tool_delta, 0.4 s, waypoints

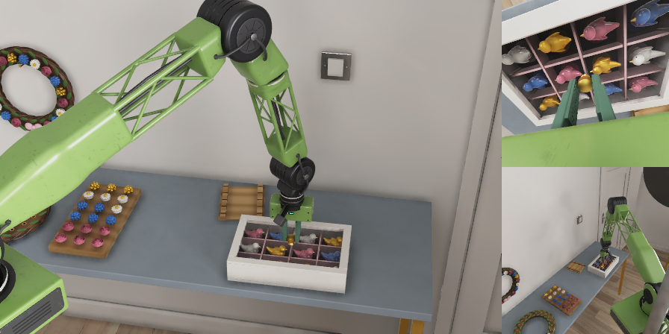R 89 1261 1502, 0 100 0, -98 0 18, 23. Base. Camera 1339, -1 56 83, 100 2 0

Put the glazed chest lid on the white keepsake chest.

R500500500500500500523 B500500500
